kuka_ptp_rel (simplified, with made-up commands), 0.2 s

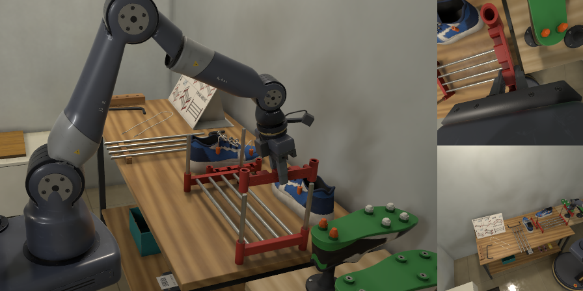R joints 20 31 83 2 51 -8, 542 -173 240, 25 -7 -97, -23 -97 1, 22. Torso joints 517. Base. Camera -219 -916 765, 56 73 -39, 81 -59 5

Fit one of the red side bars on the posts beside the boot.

PTP_REL {A1 -1.01, A2 1.85, A3 -0.33, A4 -0.30, A5 -1.55, A6 1.14}
GRIP(0.1)
